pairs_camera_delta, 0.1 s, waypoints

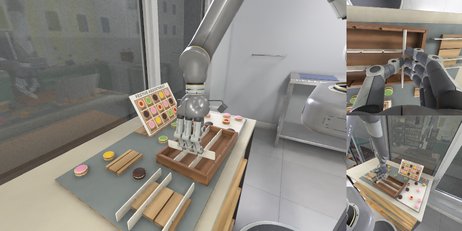R 70 100 576, 0 97 24, -57 20 -80, 0, tips 0 -12 175, 30 9 178, 0 9 177, -30 9 178. Base. Camera 414, -1 -91 -41

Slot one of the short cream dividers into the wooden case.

position x=+0 y=+7 z=+3 rotation rx=+0.9 ry=-0.6 rz=+1.4 thumb thumb_x=+0 thumb_y=+20 thumb_z=-10 index index_x=+0 index_y=-10 index_z=-4 middle middle_x=+0 middle_y=-9 middle_z=-3 ring ring_x=+0 ring_y=-11 ring_z=-5 | base forward=+0 left=+0 turn_left=+0.0
